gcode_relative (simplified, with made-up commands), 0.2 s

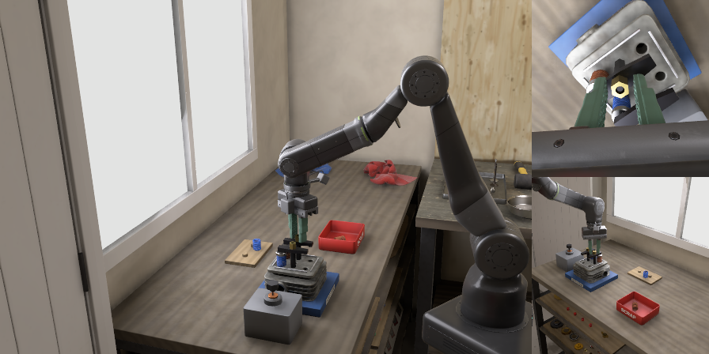R 466 284 162, 0 0 -100, -100 -7 0, 26. Base. Camera -633 1105 785, 79 -52 -31, -56 -83 -4

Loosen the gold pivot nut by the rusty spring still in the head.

G91 G1 X0.0 Y0.0 Z0.0 A-0.1 B0.1 C0.0 S0.1
